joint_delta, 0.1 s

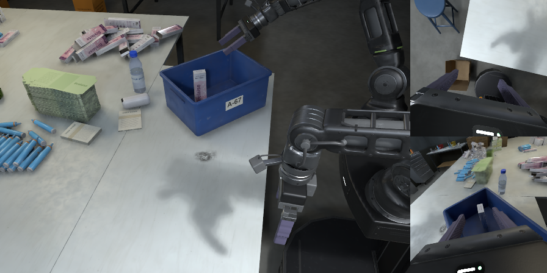R joints 28 17 -11 91 -125 -44 81, 626 -453 1049, 77 28 -57, 35 -94 0, 76. L joints -49 -20 -49 117 -36 75 10, 380 339 1054, 7 0 -100, 0 -100 0, 110. Torso joints 548. Camera 441 822 1714, 16 -73 -67, -98 -19 -3

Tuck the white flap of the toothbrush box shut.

done
